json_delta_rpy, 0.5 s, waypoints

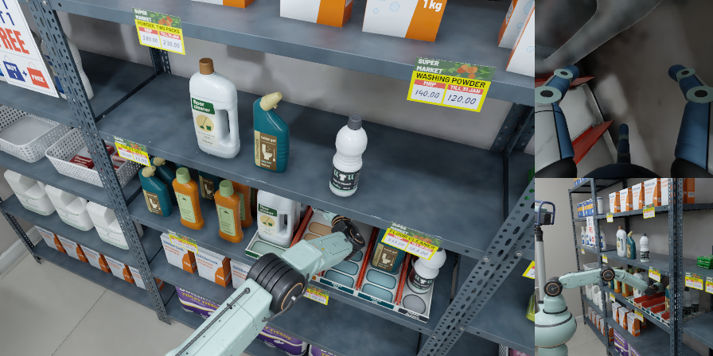R 856 -109 130, 88 44 -17, 47 -73 50, 134, tips 0 -75 147, 65 37 146, -65 37 147. Base. Camera -69 -287 1071, 66 30 -69, 41 -91 0

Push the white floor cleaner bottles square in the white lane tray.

{"arm": {"position": {"x": -0.5, "y": 2.6, "z": -0.1}, "grip": 0.95, "thumb": {"thumb_x": 0.0, "thumb_y": 0.1, "thumb_z": 0.0}, "index": {"index_x": -0.2, "index_y": -0.3, "index_z": 0.8}, "middle": {"middle_x": -0.3, "middle_y": 0.2, "middle_z": -0.1}}, "base": {"forward": 0.0, "left": 0.2, "turn_left": 0.0}}
